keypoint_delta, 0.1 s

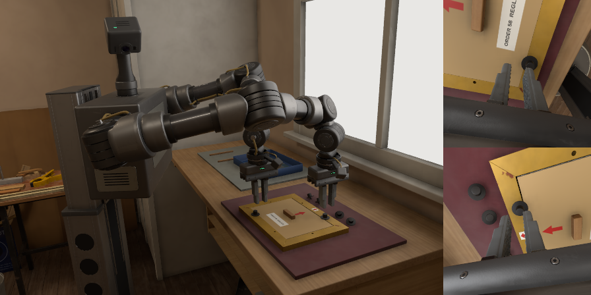R 292 475 981, 2 100 5, -94 3 -34, 18. L 97 479 1039, 3 100 -5, -93 1 -38, 18. Base. Camera 556, -2 28 96, 100 5 0

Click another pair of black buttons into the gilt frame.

R515505475504496526502498534 L544504540511495471511495471 B500500500
